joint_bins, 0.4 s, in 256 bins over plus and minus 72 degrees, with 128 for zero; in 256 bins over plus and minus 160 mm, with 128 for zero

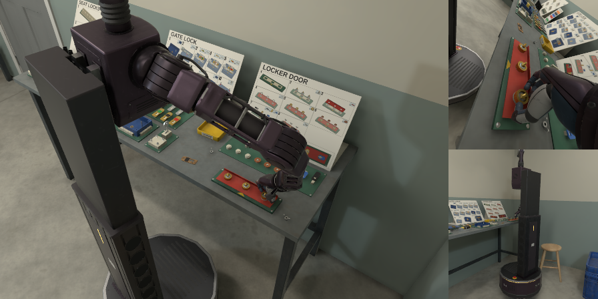R joints 50 57 -113 74 -22 27 57, 338 -272 825, 0 0 -100, 19 98 0, 18, tips 14 18 91, 14 60 91, 6 37 62, -8 34 55, -18 33 49. Torso joints 854. Base. Camera -312 -772 1803, 49 54 -68, 74 -67 0

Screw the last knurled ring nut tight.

139 109 117 107 98 170 101 57 128 128 128 128 128 128 128 128 128 128 128 128 128 128 128 128 128 128 128
